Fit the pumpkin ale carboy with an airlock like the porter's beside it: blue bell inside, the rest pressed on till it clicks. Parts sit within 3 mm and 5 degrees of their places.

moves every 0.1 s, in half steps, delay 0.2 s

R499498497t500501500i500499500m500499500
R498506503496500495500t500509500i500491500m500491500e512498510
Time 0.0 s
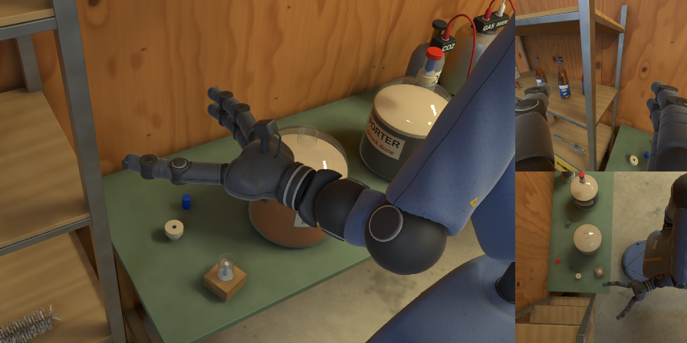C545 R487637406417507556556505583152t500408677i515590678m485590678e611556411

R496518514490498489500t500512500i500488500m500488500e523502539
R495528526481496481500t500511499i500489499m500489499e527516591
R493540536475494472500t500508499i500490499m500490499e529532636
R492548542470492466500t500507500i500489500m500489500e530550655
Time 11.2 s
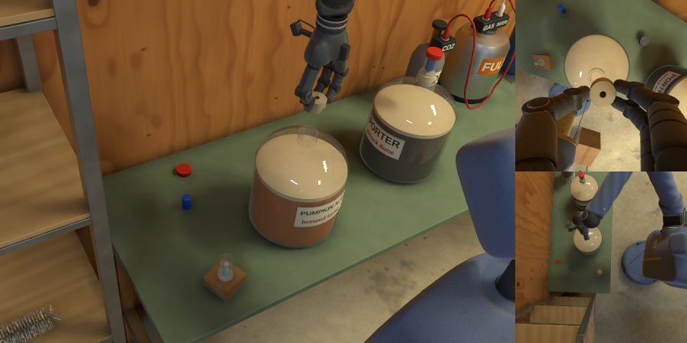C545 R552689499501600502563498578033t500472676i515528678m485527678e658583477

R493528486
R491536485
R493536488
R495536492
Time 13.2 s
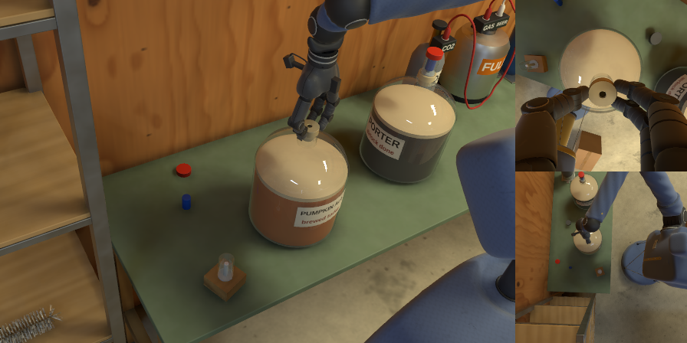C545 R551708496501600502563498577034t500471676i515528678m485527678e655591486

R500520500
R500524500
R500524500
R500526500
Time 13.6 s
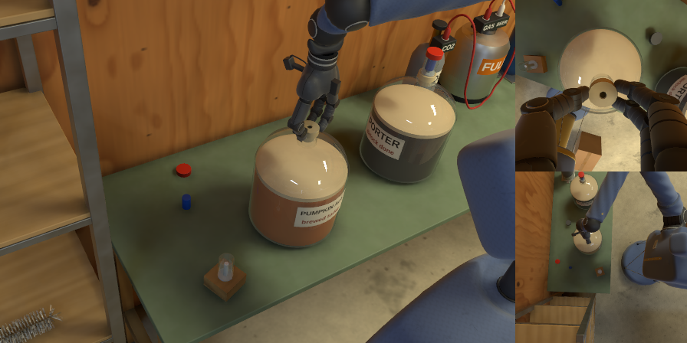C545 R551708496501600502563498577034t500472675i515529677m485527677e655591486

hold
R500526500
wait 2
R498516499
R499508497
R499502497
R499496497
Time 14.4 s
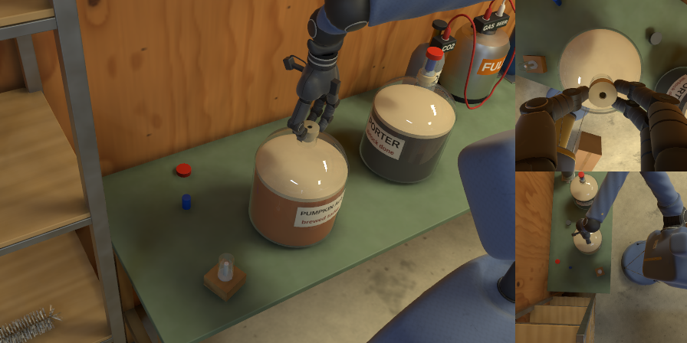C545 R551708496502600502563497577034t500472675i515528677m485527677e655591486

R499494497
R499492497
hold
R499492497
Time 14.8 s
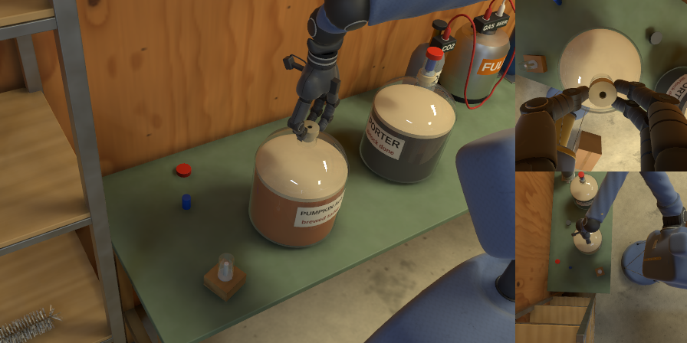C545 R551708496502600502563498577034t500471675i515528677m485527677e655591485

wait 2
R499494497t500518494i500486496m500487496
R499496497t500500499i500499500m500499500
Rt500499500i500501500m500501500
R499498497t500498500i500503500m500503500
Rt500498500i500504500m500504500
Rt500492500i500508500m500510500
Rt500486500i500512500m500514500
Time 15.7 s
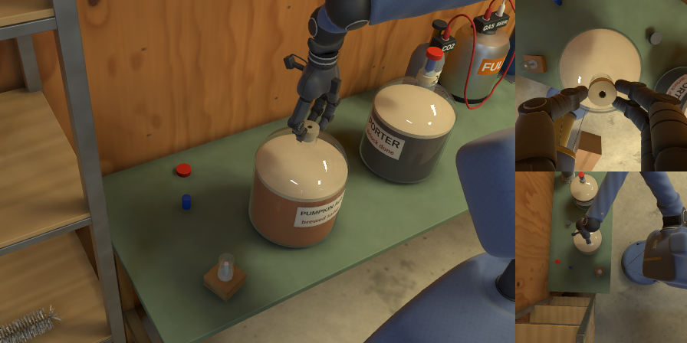C545 R551708496501600502563498577041t500468676i515532678m485530678e655591485

Rt500489501m500511500
hold
hold
R498498496
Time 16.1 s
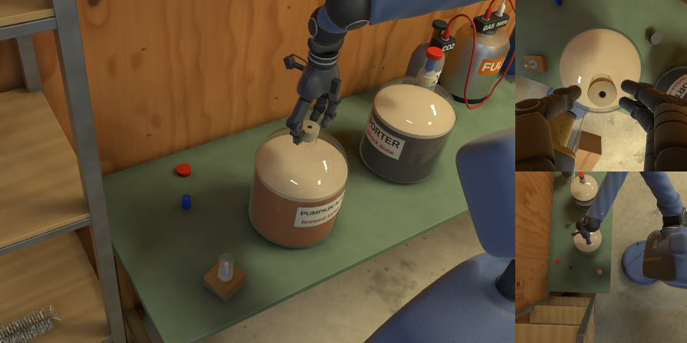C545 R551708496501600502563498578065t500455677i515543678m485543678e655591485

hold
hold
hold
R499480497t500501500i500499500m500499500
R499460497501502503500t500510498i500493499m500493499
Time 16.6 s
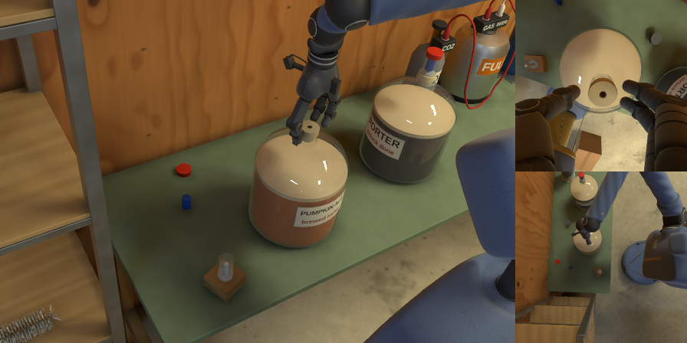C545 R551708496501600502563498578066t500455677i515543678m485543678e655591485

R498444492504510512500t500503500i500497500m500497500
R496436488508520522500t500509498i500493499m500493499e570494488
R488432482511526531500t500520495i500484497m500484497e581502488
R480438473510526535500t500505500i500496500m500496500e580512497
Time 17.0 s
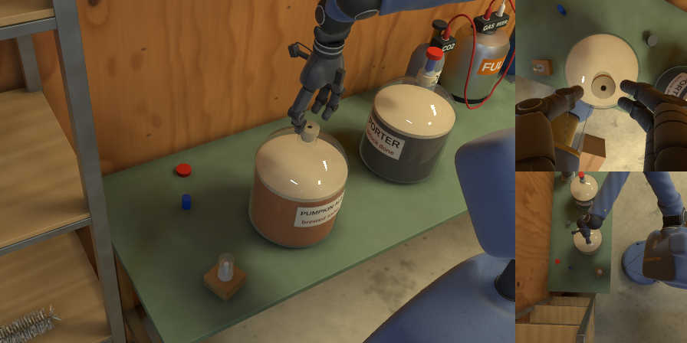C545 R550699496495600504567500574056t500460676i515539677m485539677e660589483

R471448467508528536500t500493502i500504501m500504501e570518502
R466460464507528538500i500509502m500509502e557518504
R463472457503528535500
R461478453501528536500
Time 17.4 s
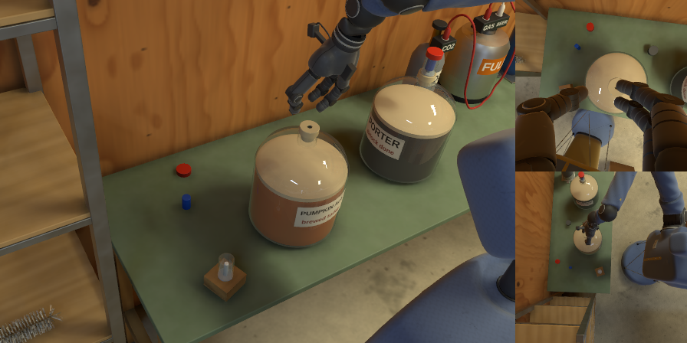C545 R545686490472595515580515558048t500465676i515535677m485535677e676590481

R458490451496528536500
R457500446489530536500
R456512443482532531500e485516516
R456522443477534525500e469508515
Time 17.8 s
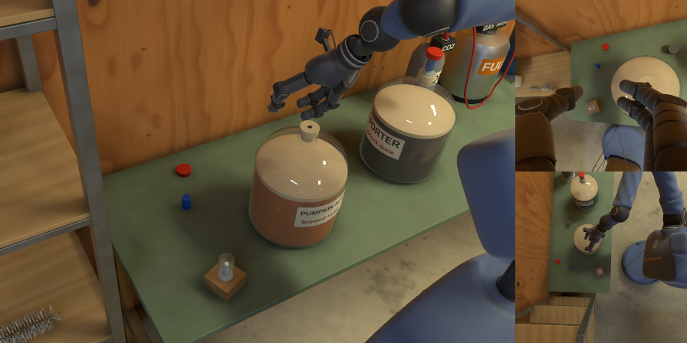C545 R534683479450583523584541536056t500460677i515538678m485538678e681594484

R458532444472534518500e458512521
R463540447470534514500e455518526
R468550451465536513500e454522527
R474558452465536513500e453524529
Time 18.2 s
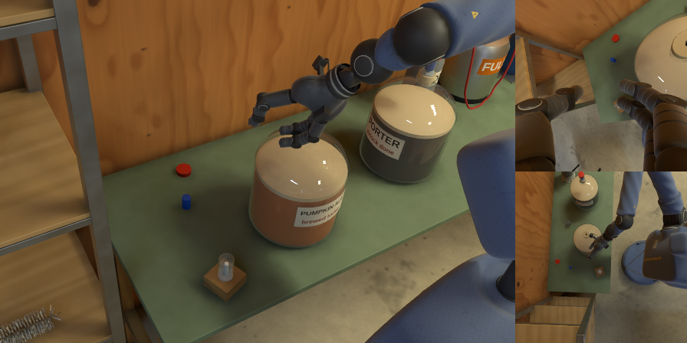C545 R525690467443580522582557503056t500460677i515538678m485538678e670595487

R480568454464538512500e451530532
R482572458465540510500
R489578462465540510500
R493582467465540510500e452546533
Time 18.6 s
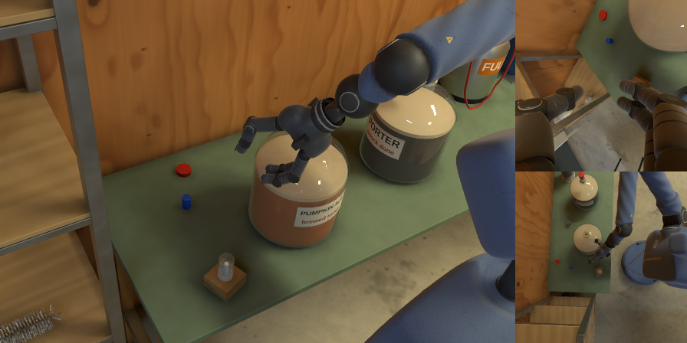C545 R520705458442580517571560463056t500460677i515538678m485538678e657599493

R498584470464540508500
R500586471461540506500
R502586478456534502500e487582553
R506584483452528500500e516600560
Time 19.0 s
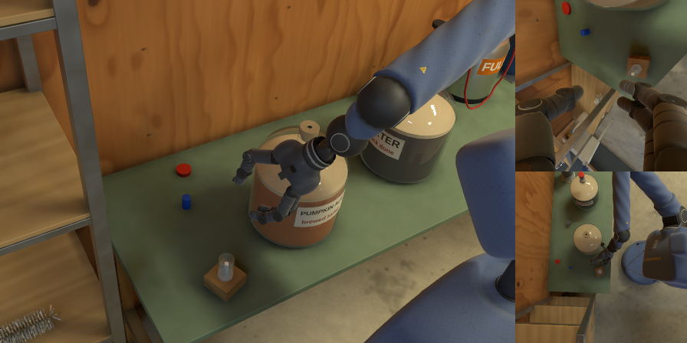C545 R519724451441580512550548428056t500460677i515538678m485538678e646610501

R508578488453524503500e538616563
R507574490455518504500e550624559
R503564492462514504500
R502556494469512504500
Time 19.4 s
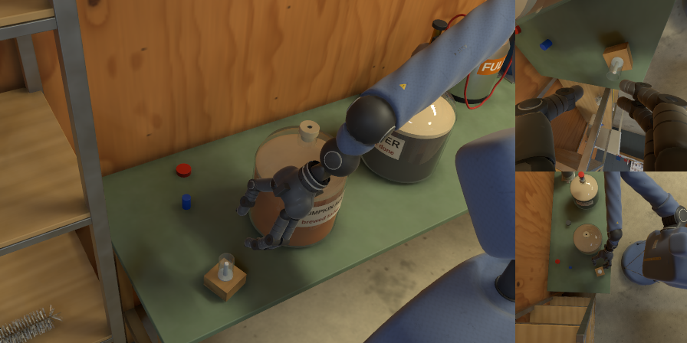C545 R521742448441580494533518407056t500460677i515538678m485538678e651633513

R497544493476508504500
R493530496485506505500
R495514497493504503500
R498504496497500501500
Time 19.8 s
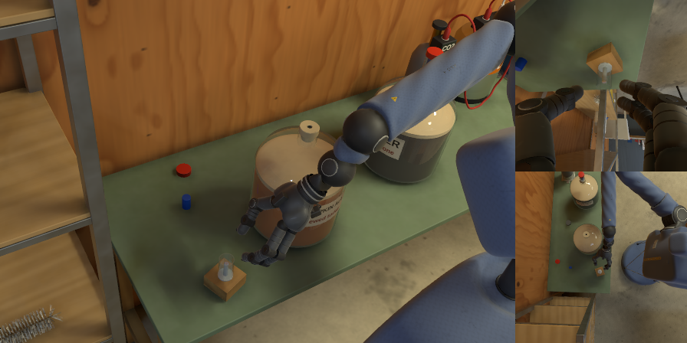C545 R520753447438577484526501403056t500460677i515538678m485538678e656651519

hold
hold
R488510492
R475526486e466518504
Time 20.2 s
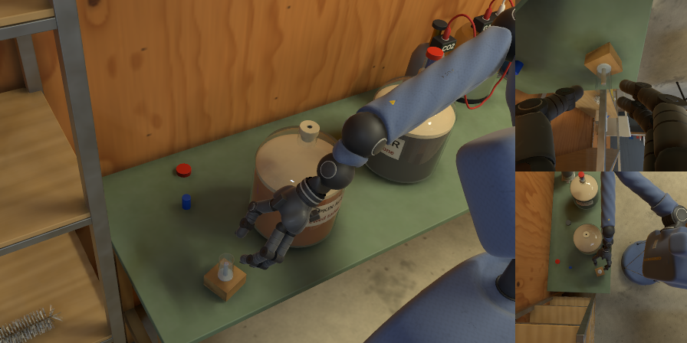C545 R520754446438576483526500403056t500460677i515538678m485538678e657653520

R468534484
R469536485
R474532488
R477526492
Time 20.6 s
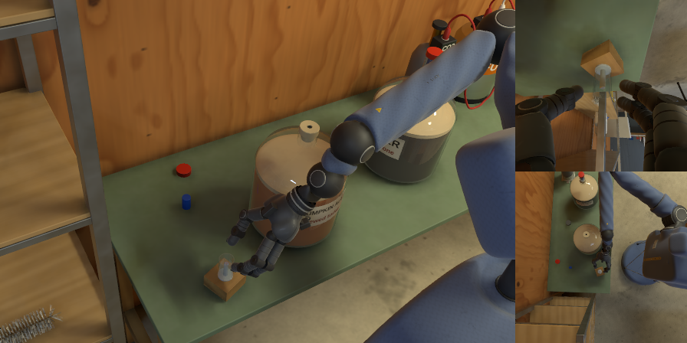C545 R514761444438576483526500403056t500460677i515538678m485538678e647658521

R483518494
R490510493
R495504497
hold
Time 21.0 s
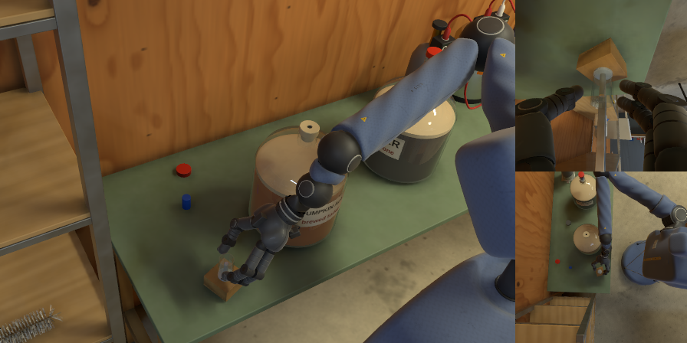C545 R510765443438576483526500403056t500460677i515538678m485538678e642662521

hold
hold
Rt500505500i500495500m500495500
hold
Rt500505500
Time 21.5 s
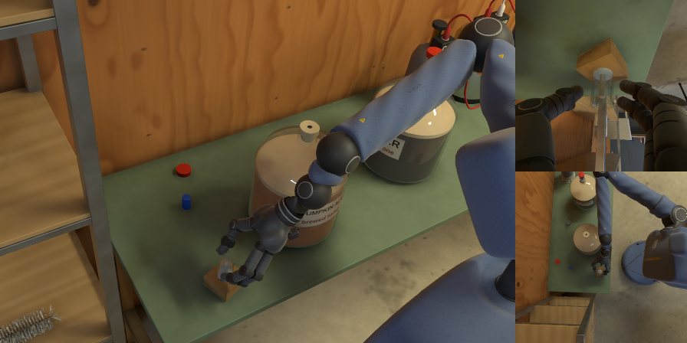C545 R510766443438576483526500403054t500461677i515538678m485538678e642663522

Rt500505500i500495500m500495500
Rt500505500i500496500m500495500
Rt500505500i500496500
Rt500505500i500496500m500495500
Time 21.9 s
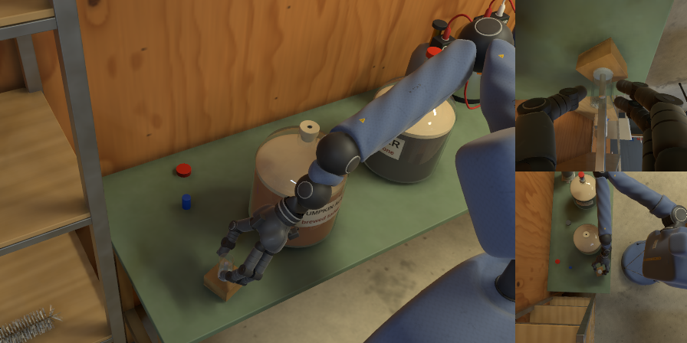C545 R510766443438576483526500403043t500467677i515532678m485532678e642663522

Rt500505500i500496500m500496500
Rt500505500i500496500m500496500
Rt500505500i500496500m500496500
Rt500499500i500496500m500500501
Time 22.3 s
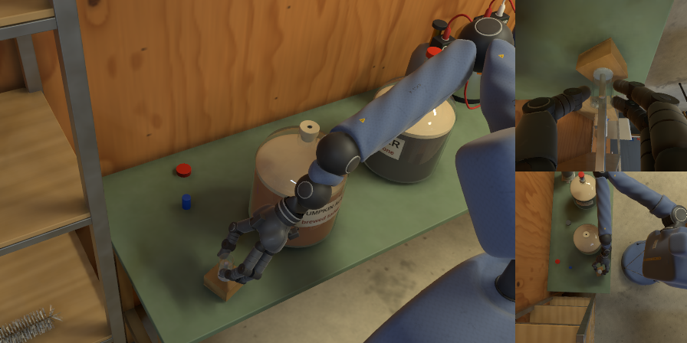C545 R510766443438576483526500403031t500473677i515527678m485526678e642663522

Rt500505498i500497499m500497499
Rt500511496i500493498m500492497
Rt500516494i500490496m500489496
Rt500514495i500490497
Rt500514495i500489497
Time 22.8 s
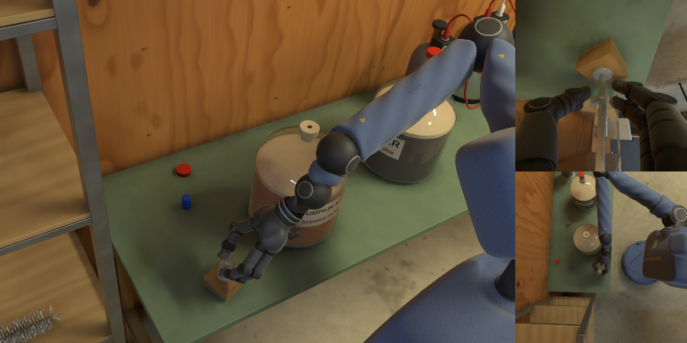C545 R510766443438576483526500403029t500474676i515526678m485525678e642662522

hold
hold
R499482497
R499462497e505462492
R499440497501502498500e508444488
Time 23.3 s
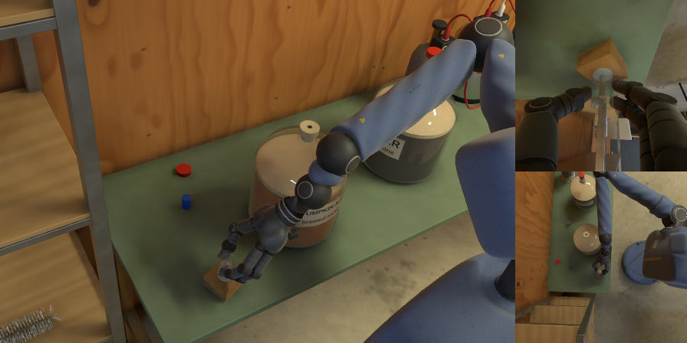C545 R510766443438576483526500403027t500475676i515525678m485525678e642663522

R499422497e514438485
R503408507501506498500e525426480
R507398514499508497500e536414473
R514396523500510496500e546418473
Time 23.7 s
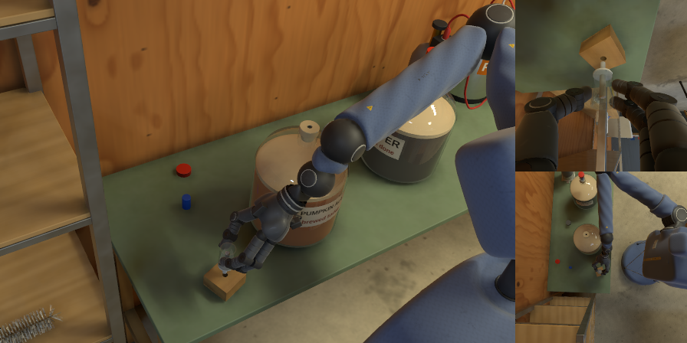C545 R510754443438577484525500403027t500475676i515525678m485525678e643651519

R517394530500512496500e555426471
R521396537500512496500e564432470
R527402543500512496500e571440467
R533406548500514496500e576450468
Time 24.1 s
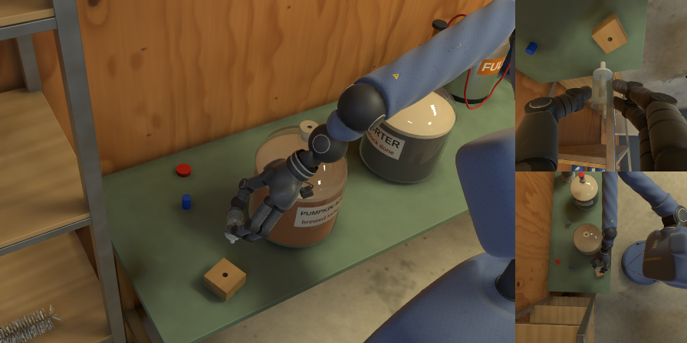C545 R513731448438578489517500401027t500475676i515525678m485525678e653632513

R538410551500514496500e577458469
R542414553500514496500e579466470
R544420557500514496500e577472469
R548426562502514497500e579480470
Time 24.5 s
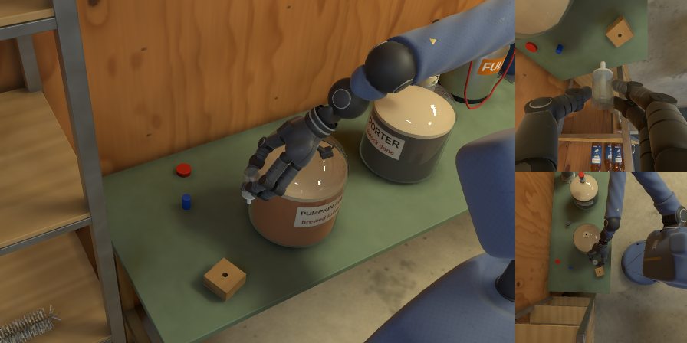C545 R522707461440580496506499400027t500475676i515525678m485525678e673617503

R551428564502514497500e579488470
R555434566501514498500e577494469
R556440567501514498500
R558448566501512498500
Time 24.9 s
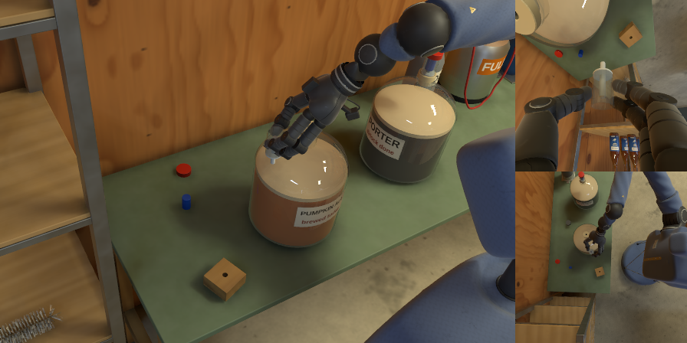C545 R532693474441581502496500400027t500475676i515525678m485525678e686614498

R552460563502510497500
R546472554502508497500e550508482
R537482543501506498500e542510487
R527494532501504498500e530514493
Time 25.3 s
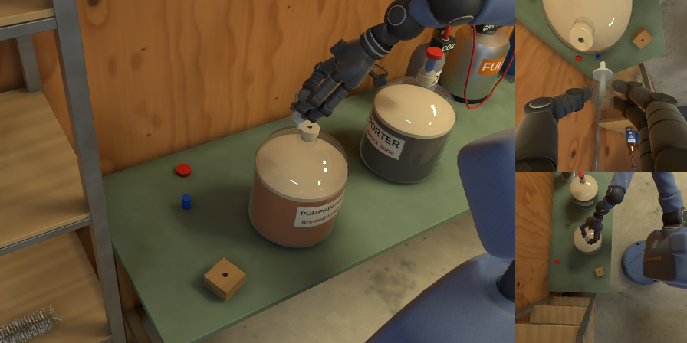C545 R546681490443582508487500401027t500475676i515525678m485525678e704615492

R517500521501504498500e520514499
R508502510e512510500
Re506506502
hold
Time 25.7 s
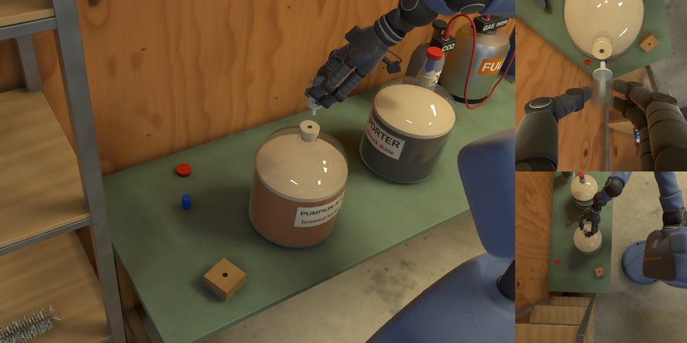C545 R552680497443582509484500401027t500475676i515525678m485525678e708617491

hold
R499508497499500502500
R499518497498500506500
R498526499498500506500
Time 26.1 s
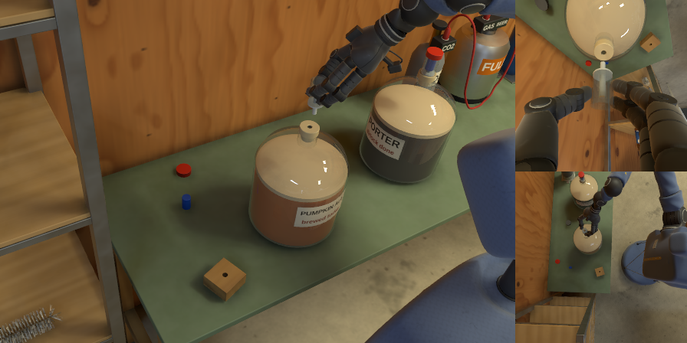C545 R552681497444582510483500401027t500475676i515525678m485525678e709618491

R498528499498500503500
R498524496e513518506
R498520496501500503500e511514502
R499514497
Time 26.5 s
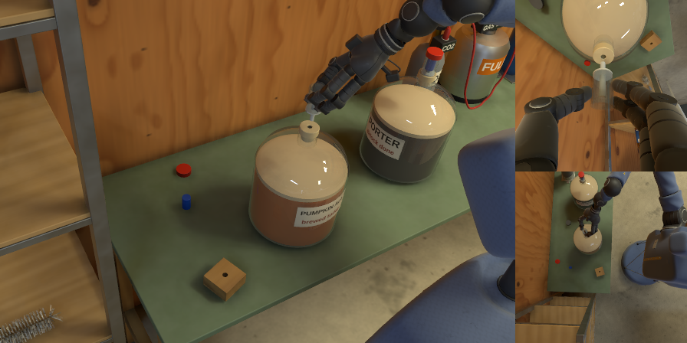C545 R552686498441580508483498401027t500475676i515525678m485525678e710622493

R502512497t500513496i500488496
R499508497
R498504496
hold
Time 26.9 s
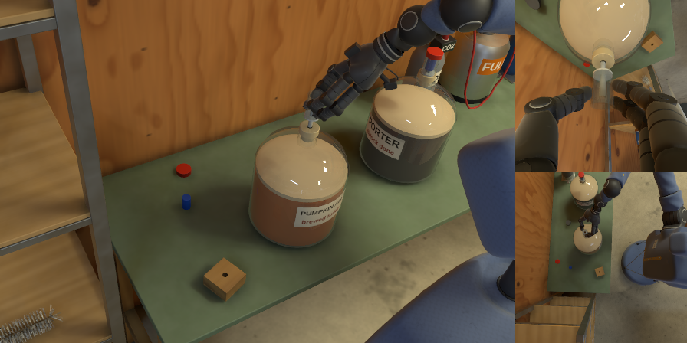C545 R552691497440579509483498401027t500475676i515525678m485525678e711624494

hold
hold
R498498499
hold
hold
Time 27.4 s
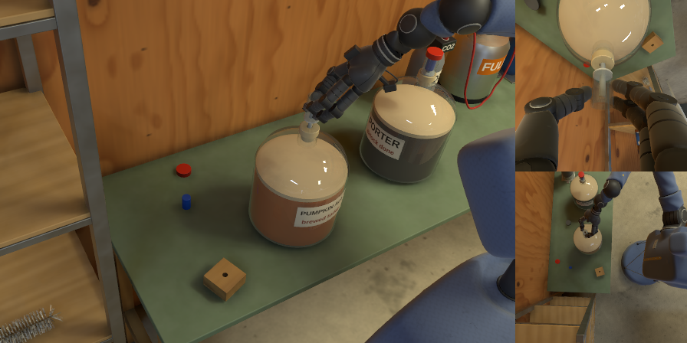C545 R552691497440579509483498401027t500475676i515525678m485525677e711624494

hold
R498504499t500522491i500482493m500484495
R498512499t500531485i500474489m500476491
R499516497t500532485
R499518497i500474489m500476491
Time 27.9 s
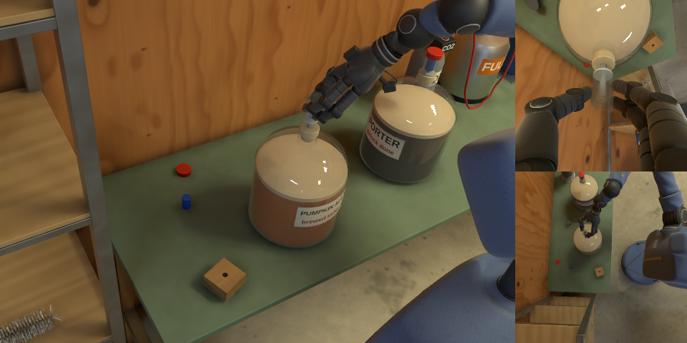C545 R552693498440580509483498401026t500476676i515525677m485524677e711625494

R497518498
R497514498
R497512498
R497512498
